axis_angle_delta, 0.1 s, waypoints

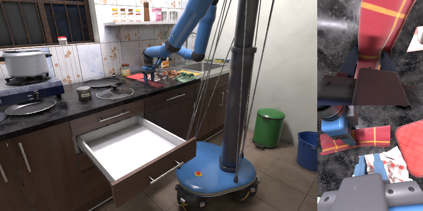R 480 -311 912, 38 56 -73, 83 -56 0, 19. L 497 -172 815, 0 0 -100, -63 -78 0, 50. Base. Camera 61 1174 1182, 25 -90 -37, -97 -25 -4

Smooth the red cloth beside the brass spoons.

right position: 0.0 0.0 0.0; rotation: 0.31 0.40 -0.87 0.8
left position: 0.0 0.0 0.1; rotation: -0.49 -0.87 -0.06 0.1
base: 0.0 0.0 0.0
